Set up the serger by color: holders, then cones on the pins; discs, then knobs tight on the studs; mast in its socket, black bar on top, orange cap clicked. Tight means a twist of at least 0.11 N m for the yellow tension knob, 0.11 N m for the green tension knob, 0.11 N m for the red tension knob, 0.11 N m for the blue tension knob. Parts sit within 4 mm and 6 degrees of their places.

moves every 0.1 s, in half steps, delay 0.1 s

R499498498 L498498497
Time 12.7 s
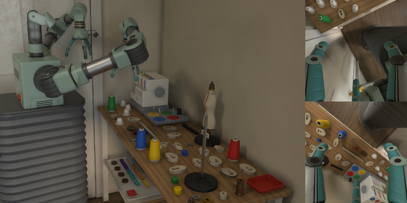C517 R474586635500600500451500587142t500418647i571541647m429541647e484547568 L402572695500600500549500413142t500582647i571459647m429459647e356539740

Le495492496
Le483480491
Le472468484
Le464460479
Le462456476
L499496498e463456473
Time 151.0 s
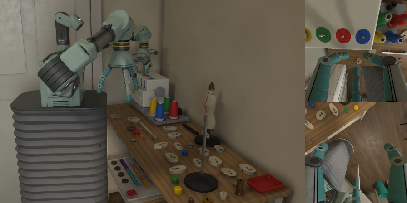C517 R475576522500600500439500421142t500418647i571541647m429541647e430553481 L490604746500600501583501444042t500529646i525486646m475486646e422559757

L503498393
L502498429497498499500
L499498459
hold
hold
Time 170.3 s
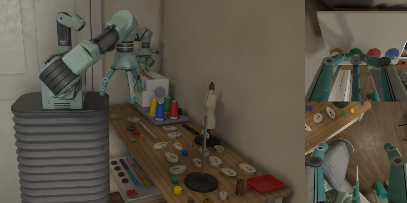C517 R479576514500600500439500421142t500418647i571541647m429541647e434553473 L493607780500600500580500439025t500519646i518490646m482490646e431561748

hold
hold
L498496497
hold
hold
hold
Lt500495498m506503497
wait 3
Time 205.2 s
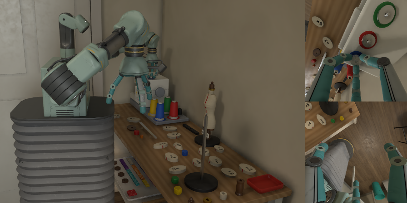C517 R488576491500600500439500421142t500418647i571541647m429541647e443553450 L503612753500600500513500599024t500519646i517490646m481489646e440568726

L499508498
hold
hold
L497496499
hold
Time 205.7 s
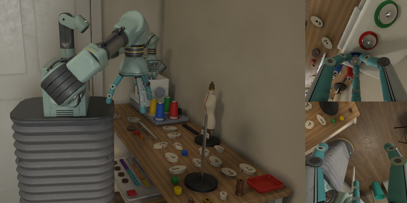C517 R487576491500600500439500421142t500418647i571541647m429541647e443553450 L503613753500600500513500599024t500519646i517490646m481489646e439569727

hold
hold
hold
hold
L498498497t500497499i497502499m504502499
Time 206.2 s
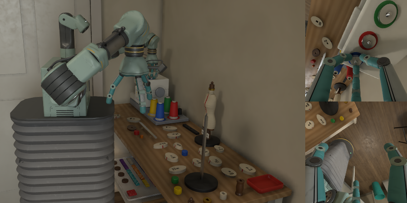C517 R487576491500600500439500421142t500418647i571541647m429541647e443553450 L503613753500600500513500599024t500519646i517490646m481489646e439569727

Lt500499500i499500500m501500500
Lt500502500i501499500m499499500
Lt500503500i502499500m498499500
L497498499t500504500i503498500m497498500
Lt500509500i507496500m493496500
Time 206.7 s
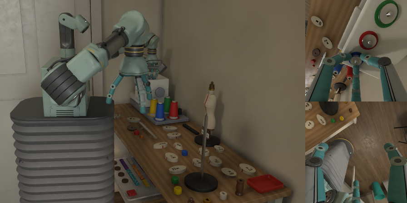C517 R487576491500600500439500421142t500418647i571541647m429541647e443553450 L503613753500600500513500599029t500522647i519489647m479488646e439569727

Lt500509500m492496500
Lt500508500m493496500
Lt500503500m495497500
Lt500499500
L498480497i499501500m501500500
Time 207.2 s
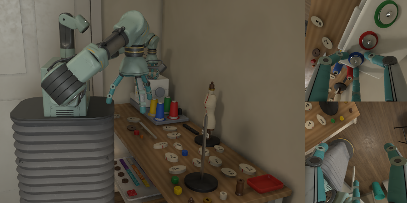C517 R488576491500600500439500421142t500418647i571541647m429541647e443553450 L503613753500600500513500599046t500531647i525485647m471483646e439569727

L499452494500498500500t500495499i494504498m507504499
L506434471t500492497i489507496m513507496
L516438434500494500500t500501500i502499500m502501500
L526466396500494500500t500503501
L532500371500492500500
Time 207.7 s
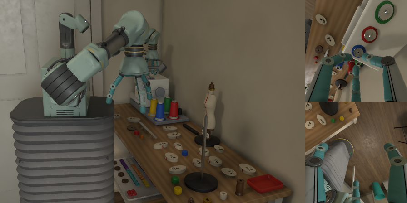C517 R487576491500600500439500421142t500418647i571541647m429541647e443553450 L505605746500600500511500599037t500527646i522488645m477487645e440564725

L533528361500494500500i503498501m498499501
L533546361500494500500
L533552361498494501500
L535554360497492499500
L535554360
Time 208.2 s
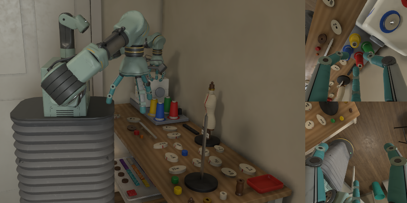C517 R488576491500600500439500421142t500418647i571541647m429541647e443553450 L512612720500600501507499600041t500528646i525486646m475485646e444570725

L535554360499492498500
L533554361500494500500
L533552361500494500500
L533554361500494500500
L535554360497494499500
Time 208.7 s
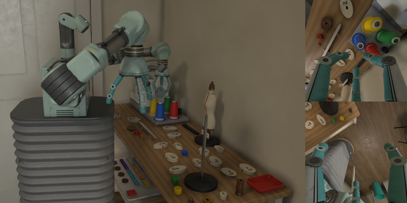C517 R488576491500600500439500421142t500418647i571541647m429541647e443553450 L520623693500600501503499600041t500529646i525486646m475485646e456576720

L535554360497492499500
L535554360
L533554361500494500500
L533554361500494500500
L534554363500494500500
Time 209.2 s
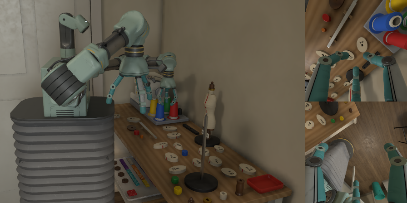C517 R488576491500600500439500421142t500418647i571541647m429541647e443553450 L527634666500600500498500600041t500529646i525486646m475485646e472584708

L534552363499494498500
L534554363499494498500
L534552363499492498500
L533554361
L534554363500494500500
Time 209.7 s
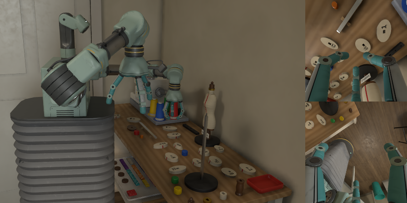C517 R488576491500600500439500421142t500418647i571541647m429541647e442553450 L534645639500600500494500600041t500529646i525486646m475485646e486592690

L534554363500494500500
L534554363500494500500
L534554363499494498500
L534554363499494498500
L530550372499494498500
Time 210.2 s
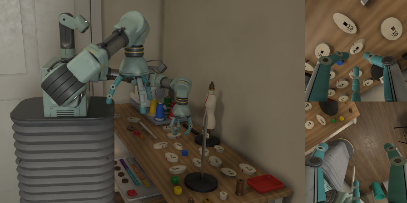C517 R488576491500600500439500421142t500418647i571541647m429541647e442553450 L542656612499600500490500599041t500529646i525486646m475485646e496599665

L525542387499494498500
L520530416
L511518452
hold
hold
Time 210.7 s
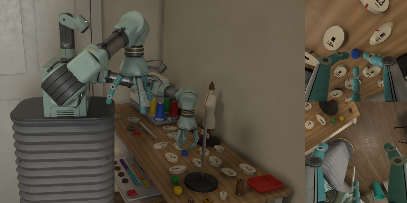C517 R488576491500600500439500421142t500418647i571541647m429541647e443552450 L546662596500600500487500599041t500529646i525486646m475485646e498602648

hold
hold
hold
hold
hold
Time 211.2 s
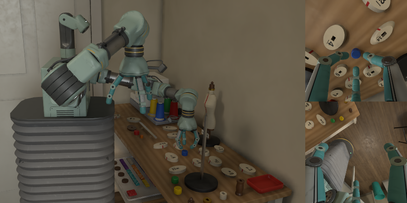C517 R488576491500600500439500421142t500418647i571541647m429541647e443552450 L546662596500600500487500599041t500529646i525486646m475485646e498602648

hold
L498496504
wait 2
L495516503
L493536504
L491550505e495522496
L493548504e496520493
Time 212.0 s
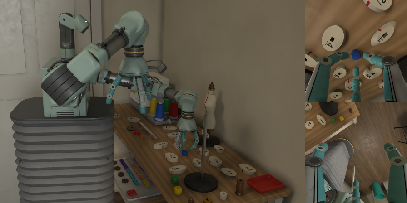C517 R488576491500600500439500421142t500418647i571541647m429541647e443552450 L546666597500600500487500599041t500529646i525486646m475485646e497605648

L497530502e498514489
hold
hold
hold
L497498502
hold
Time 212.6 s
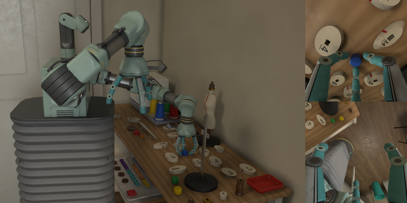C517 R488576491500600500439500421142t500418647i571541647m429541647e443552450 L545671597500600500487500599041t500529646i525486646m475485646e497607648

hold
Lt500496500i497502500m503502500
Li496502500m504502500
Lt500495500i496502500m504502500
Lt500496500i496502500m504502500
Lt500496500i496502500m504502500
Lt500496500i496502500m504502500
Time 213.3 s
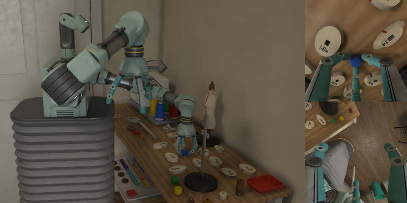C517 R488576491500600500439500421142t500418647i571541647m429541647e443552450 L545671597500600500487500599030t500523646i520488646m480488646e497607648

Lt500496500i496502500m504503500
Lt500495500i501500500m499500500
Lt500497499i495503498m505503498
Lt500492496i488507494m512507494
Lt500487493i480511489m519511489
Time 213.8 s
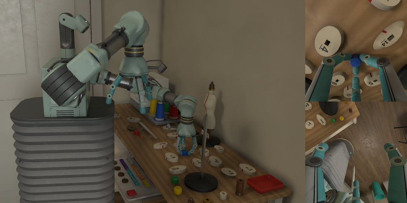C517 R488576491500600500439500421142t500418647i571541647m429541647e443552450 L545670597500600500487500599025t500519647i519489647m481489647e497607648

Lm519511489
L497492502500498500500
L495468508500490500500
L493440520500480500500
L485420553500468500500
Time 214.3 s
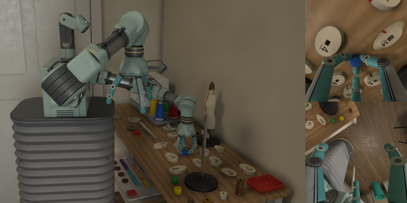C517 R488576491500600500439500421142t500418647i571541647m429541647e443552450 L545669597500600500485500599023t500518646i518490646m483490646e497605650

L476416589500458500500
L468422617500454500500
L463430632500454500500
L460438639500454500500
L461442640501452502500
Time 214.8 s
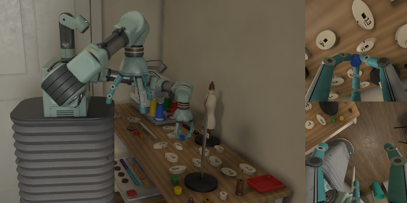C517 R488576491500600500439500421142t500418647i571541647m429541647e443552450 L541654615500600500459500591023t500518646i518490646m483490646e494599671

L461442640501450502500m518509491
L461442640501450502500
L461442640500450500500
L461444640500450500500
L461442640500448500500
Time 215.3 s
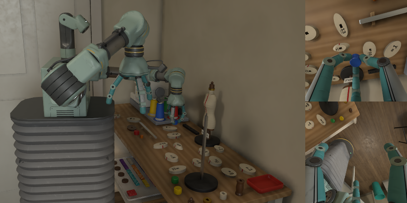C517 R488576491500600500439500421142t500418647i571541647m429541647e442553450 L533644642500600500432500573023t500518646i518490646m483490646e483594694

L461442640501448502500
L461442640501448502500
L462444639501450502500
L461444640500450500500
L461444640500450500500i480509490
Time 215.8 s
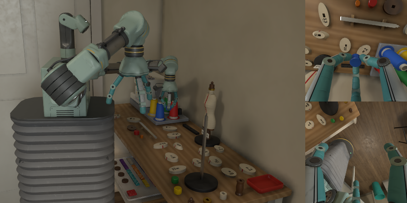C517 R488576491500600500439500421142t500418647i571541647m429541647e442553450 L526633668500600500411500546023t500518646i518490646m483490646e469588710

L461442640500450500500
L461442640500450500500
L462444639500450500500
L462444639500450500500
L462444639500450500500
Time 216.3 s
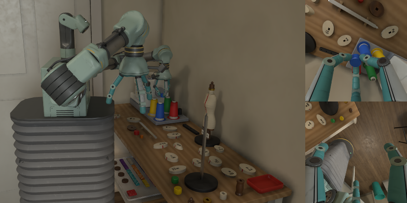C517 R488576491500600500439500421142t500418647i571541647m429541647e443553450 L519623695500600500401500514023t500518646i517490646m483490646e454581721

L461442640501450502500
L460442639501450502500
L461442638503448501500
L461444638502448499500
L461444638502450499500e471450506
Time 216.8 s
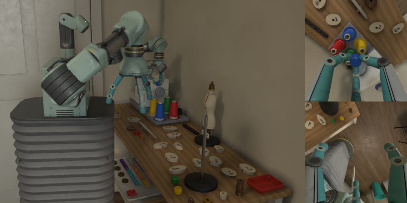C517 R487576491500600500439500421142t500418647i571541647m429541647e443553450 L512612722500600500402500480023t500518646i517490646m483490646e444574725

L461446640500452500500e483442499
L461452638500454500500e496444493
L466472618502452499500e506464494
L472492594503452501500
L481504558503464501500
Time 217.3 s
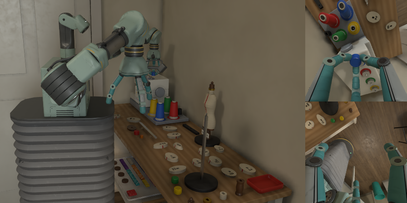C517 R487576491500600500439500421142t500418647i571541647m429541647e443553450 L505604748500600499413500450023t500518646i517490646m483490646e442566725

hold
hold
hold
hold
hold
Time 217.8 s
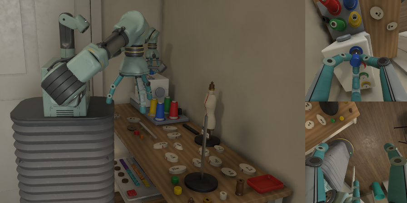C517 R488576491500600500439500421142t500418647i571541647m429541647e443553450 L503605754500600500420500439023t500518646i517490646m483490646e442566725

hold
hold
L498498497
L500498496
Li480509489m519509490
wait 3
L497496499
hold
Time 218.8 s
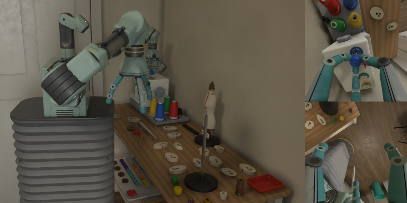C517 R488576491500600500439500421142t500418647i571541647m429541647e443553450 L504605753500600500420500440023t500518646i517490646m483489646e442566725

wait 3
L496498498
L496502498
L496506498
L496510498
L495510496
L495510496
L495510496
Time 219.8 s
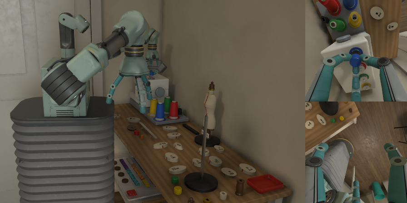C517 R488576491500600500439500421142t500418647i571541647m429541647e443553450 L503607753500600500420500440023t500518646i517490646m483489646e441568726

L496510498
L497510499
L497510499
L497508499
hold
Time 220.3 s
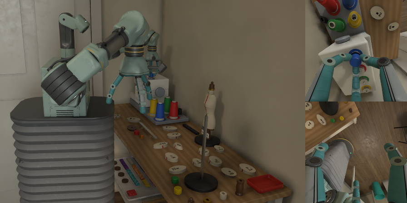C517 R488576491500600500439500421142t500418647i571541647m429541647e443553450 L503609753500600500420500440023t500518646i517490646m483489646e441569726

hold
hold
L497500499500514500500
L497498499500534500500
L498498501500572500500
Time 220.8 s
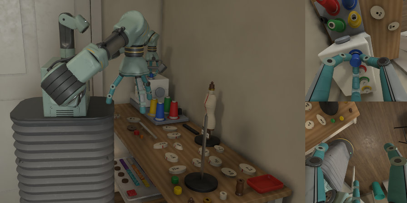C517 R487576491500600500439500421142t500418647i571541647m429541647e443553450 L503609753500600500417500444023t500518646i517489646m483489646e441569726

L498498501500606500500
L498498501500632500500
L498498501499644498500
L500500500499648498500i480509490m519508491
L500500500499650498500
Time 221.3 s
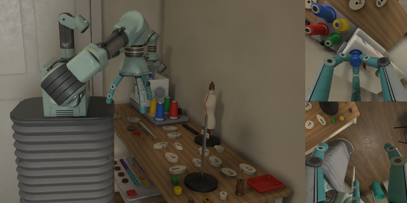C517 R487576491500600500439500421142t500418647i571541647m429541647e443553450 L503609753500600500402500520023t500518646i517489646m483490646e440567726

L502500499500650500500
L502498499500650500500
L502498499500648500500
L501498497499648498500
L501500497499650498500
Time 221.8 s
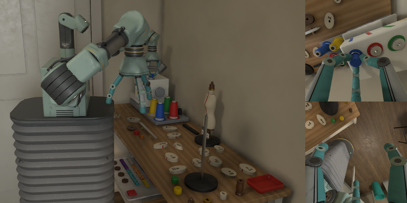C517 R487576491500600500439500421142t500418647i571541647m429541647e443553450 L503609753500600500463500593023t500518646i517489646m483489646e441565725

L500500496499650498500
L501498495500650500500
L501498495500650500500
L499500494500650500500
L499500494499650498500
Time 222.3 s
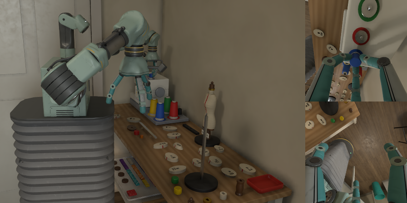C517 R487576491500600500439500421142t500418647i571541647m429541647e443553450 L504609753499600500558500582023t500518646i517490646m483489646e441563725

L499500494499648498500
L497500495499648498500
L497498495499648498500
L497500495499650498500
L495500496500650500500
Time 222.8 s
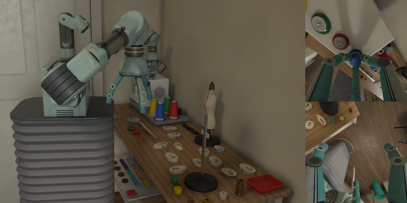C517 R488576491500600500439500421142t500418647i571541647m429541647e443553450 L504609753500600500600500497023t500518646i518490646m483489646e440561725

L495500496500650500500
L495500496500650500500
L495500496500648500500
L493500497498648501500
L495500499500648500500
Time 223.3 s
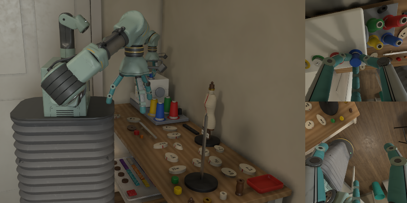C517 R488576491500600500439500421142t500418647i571541647m429541647e443553450 L504609753500600501553500415023t500518646i518490646m483489646e439560725

L495500499498650501500
L495500499500642500500
L496500500500606500500
L496500500500562500500
hold
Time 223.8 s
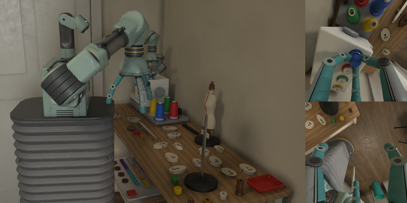C517 R487576491500600500439500421142t500418647i571541647m429541647e443553450 L503609752500600500473501404023t500518646i517489646m483489646e439558725

hold
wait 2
L497496499t500491496i484506493m514506493
L497494499500494500500t500497499i494502498m505502498
L497494499500484500500t500501500i501500500m499500500
L497494499500466500500t500502500i502499500m498499500
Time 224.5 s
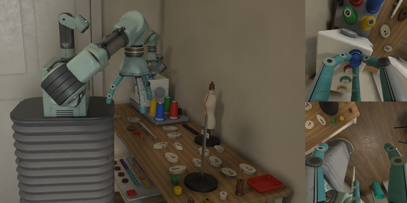C517 R488576491500600500439500421142t500418647i571541647m429541647e443553450 L503609752500600500470500405024t500518646i518489647m483489646e439558724

L497494499500430500500t500503500i502498500m497499500
L497496499500394500500t500503500i502498500m497499500
L499496498500364500500m498499500
L499498498500350500500t500502500
L499498498500344500500t500502500m499500500
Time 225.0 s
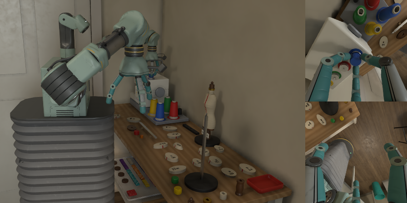C517 R487576491500600500439500421142t500418647i571541647m429541647e443553450 L503609753500600500526500403032t500523646i521487647m479487646e439559725

L498498501500344500500t500502500
L498498501500344500500
L497498499500344500500t500501500
L499496498500344500500
L496496498500344500500
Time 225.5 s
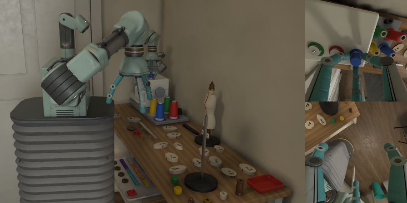C517 R488576491500600500439500421142t500418647i571541647m429541647e443553450 L504609753500600500596500473034t500525646i522487647m479487647e439561725

L497496499500344500500
L497498499500342500500
L499498498501342502500
L499498498501342502500
L498496497501344502500
